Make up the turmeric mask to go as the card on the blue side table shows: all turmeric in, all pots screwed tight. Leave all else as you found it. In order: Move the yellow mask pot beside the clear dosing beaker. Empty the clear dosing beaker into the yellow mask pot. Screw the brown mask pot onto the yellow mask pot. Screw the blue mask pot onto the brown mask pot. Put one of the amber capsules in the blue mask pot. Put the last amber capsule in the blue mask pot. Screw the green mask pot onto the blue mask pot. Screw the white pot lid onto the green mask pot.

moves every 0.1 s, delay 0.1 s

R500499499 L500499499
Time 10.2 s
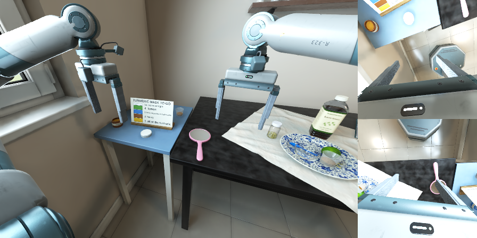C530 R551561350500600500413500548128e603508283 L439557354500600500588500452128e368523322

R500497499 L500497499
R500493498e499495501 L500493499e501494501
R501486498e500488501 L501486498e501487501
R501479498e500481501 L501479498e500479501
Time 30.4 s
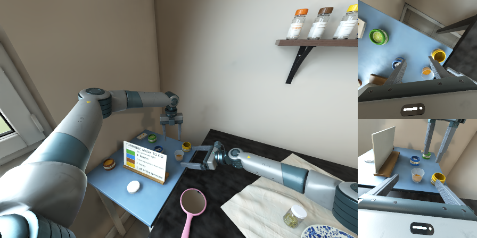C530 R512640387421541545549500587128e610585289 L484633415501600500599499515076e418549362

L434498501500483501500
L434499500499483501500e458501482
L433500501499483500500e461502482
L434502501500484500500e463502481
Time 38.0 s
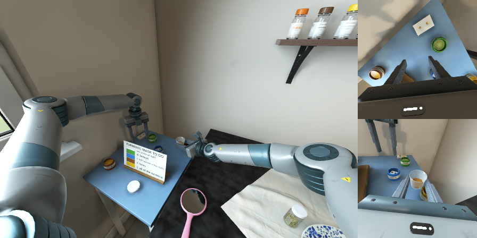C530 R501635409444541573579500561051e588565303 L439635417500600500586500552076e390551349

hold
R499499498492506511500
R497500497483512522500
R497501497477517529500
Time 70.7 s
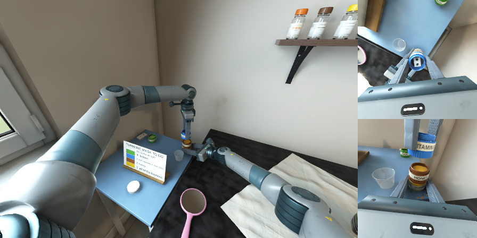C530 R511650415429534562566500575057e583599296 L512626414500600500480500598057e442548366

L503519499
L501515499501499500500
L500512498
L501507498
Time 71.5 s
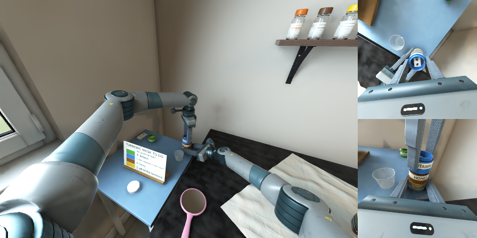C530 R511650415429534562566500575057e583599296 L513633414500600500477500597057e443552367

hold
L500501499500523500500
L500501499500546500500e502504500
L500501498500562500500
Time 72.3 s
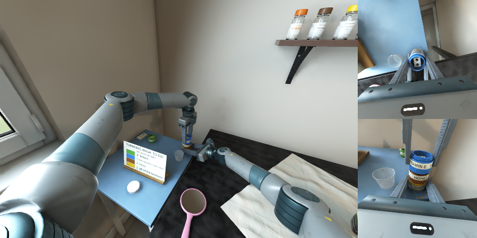C530 R511650416429534562566500575057e583599296 L513633414500600500572500570057e443554367

L500501499500567500500
L500501499500567500500
L500501499500567500500e505505501
L500501499500567500500
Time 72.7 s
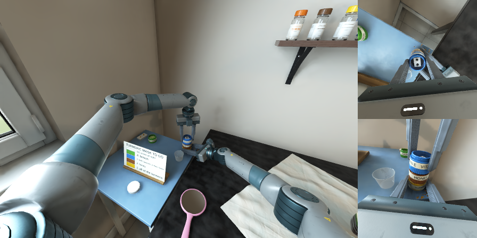C530 R511651416429534562566500575057e582600296 L513634414500600500600500505057e442555367

L500501498500567500500
L500501498500567500500e505503501
L500501498500567500500
L500501499500567500500
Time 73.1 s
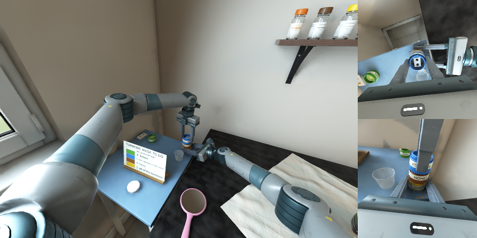C530 R511650416429534562566500575057e583599296 L513633414500600500572500431057e442555367

L500501499500567500500e505504501
L500501499500566500500
L500501498500566500500
L500501498501567500500e504504501
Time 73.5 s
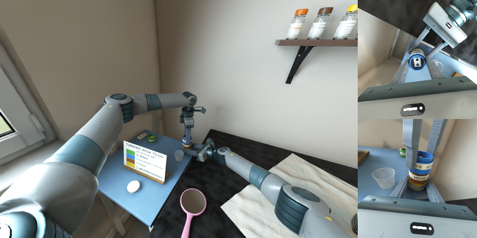C530 R511650416429534562566500575057e583599296 L513633414500600500489500401057e442556367

L500501498500567500500
L501501498500567500500
L501501498500567500500e505504500
L501501498500567500500
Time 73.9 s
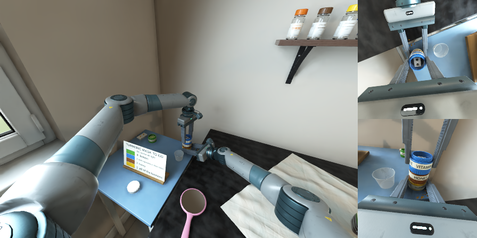C530 R511650415429534562566500575057e583599296 L513633414500600500420500440057e442557367

L500501498500567500500
L500501498500567500500e502505500
L500501498500567500500
L500501498500567500500e504502501
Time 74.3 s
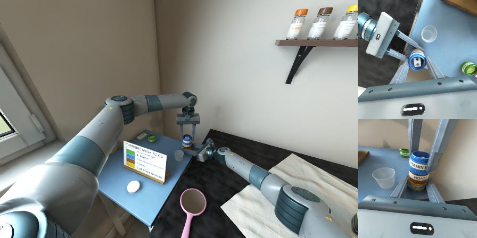C530 R511650415429534562566500575057e583599296 L513634414500600500401500517057e442557367

L500501498500563500500
L500501498500544500500
L500501498500523500500
hold
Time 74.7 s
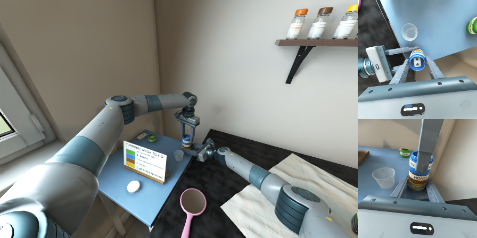C530 R511650415429534562566500575057e583599296 L513634414500600500427500568057e443558367

hold
hold
L500501498500500500511
hold
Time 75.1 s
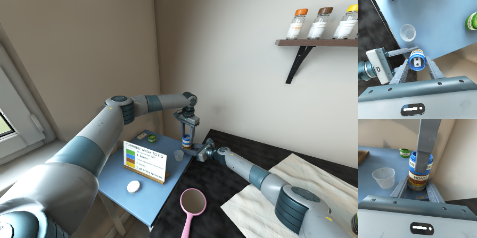C530 R511650415429534562566500575057e583599296 L513634414500600500428500569065e443558367

hold
hold
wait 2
L500499499500497500500
L500498499500483500500
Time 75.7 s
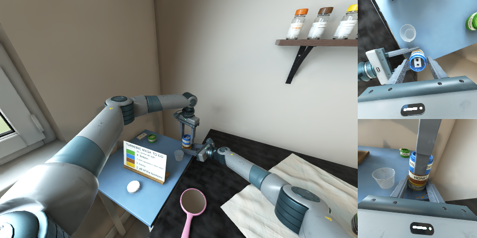C530 R511650415429534562566500575057e583599296 L513634414500600500428500569068e442558366

L500498499500466500500e503499501
L501498499500454500500
L500498499501449500500
L500498499501449500500
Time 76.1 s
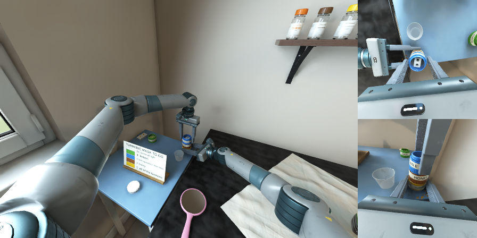C530 R511650415429534562566500575057e583599296 L513634414500600500406500534068e442557366

L500498499500451500500e504500501
L500499498500466500500
hold
hold
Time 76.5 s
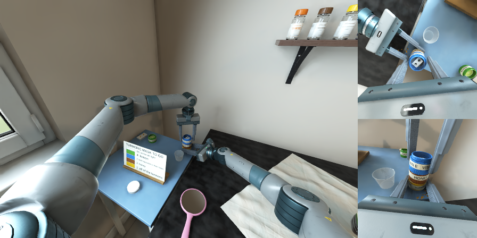C530 R511650415429534562566500575057e582600296 L513634414500600500401500483068e442557366

L500498499
L500498499500500500500
L500498499500500500460
L500499499500500500460
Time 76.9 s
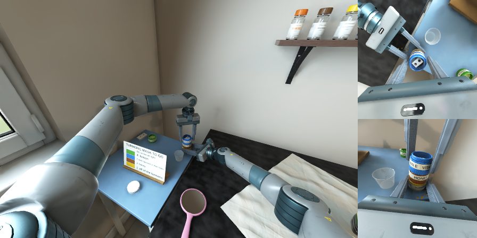C530 R511650415429534562566500575057e582600296 L513634414500600500402500481067e442557366

L500499499500500500460
L500499499500500500490
L500499499500500500490
L500499499500500500490
L500499499500502500500
L501499499500513500500
L501500499500526500500
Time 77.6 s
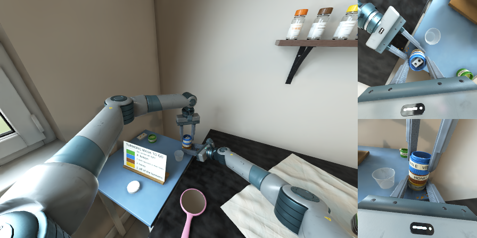C530 R511650416429534562566500575057e582599296 L513634414500600500402500483056e442557367

L501500499500535500500
L501500499500538500500e504501501
L501500499500539500500
L501500498500539500500
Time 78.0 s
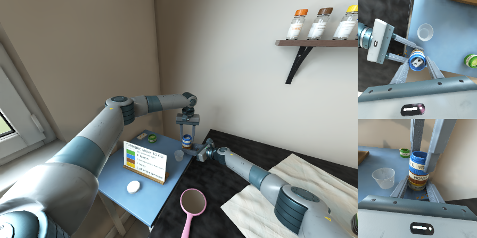C530 R511650416430534562566500575057e583600296 L513634414500600500403500523056e443557367

L501500498500539500500
L500500498500538500500
L501500498500530500500
L501500498500517500490
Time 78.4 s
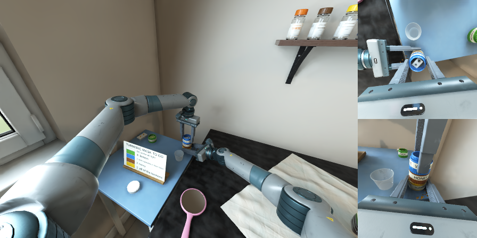C530 R512650416431534564568500573057e583599296 L513634414500600500422500562058e443558367

L501500498500507500490
L501500498500504500490
hold
hold
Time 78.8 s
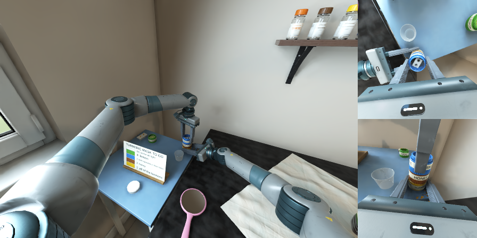C530 R511650416430534563567500574057e583599296 L513634414500600500427500569056e443558367

hold
L501500499500501500520
hold
L500499499
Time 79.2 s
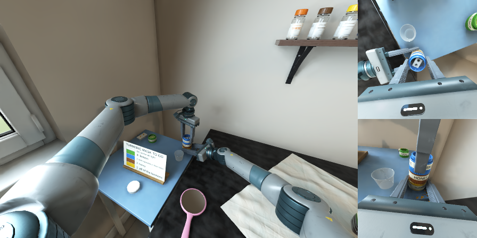C530 R511650416430534563567500574057e583599296 L513634414500600500428500569071e443558367

hold
L500490498e501495500
L500478498e503487500
L499465499500496500500
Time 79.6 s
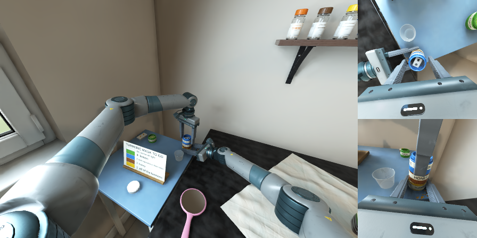C530 R511650415429535562566500575057e583599296 L513634414500600500428500569076e443558366

L497458500500489500500
L490464503500475500500
L482479507500457500500
L474494510500443500500e488497499
